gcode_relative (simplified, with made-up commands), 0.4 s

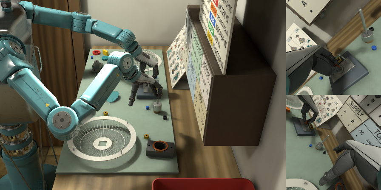R 541 -281 955, 0 0 -100, 97 26 0, 96, tips 15 -12 123, 21 106 124, 4 106 125. L 635 -18 882, 0 0 -100, -97 26 0, 7, tips 16 -36 124, 24 -57 125, 5 -58 125. Base. Camera 246 -1315 1671, 23 81 -54, 96 -26 1

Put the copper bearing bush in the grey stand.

T2 G91 G1 X-0.6 Y0.9 Z-2.2 A-0.5 B-1.6 C0.0 S0.0
T2 M100 (thumb) -1.2 0.8 0.2
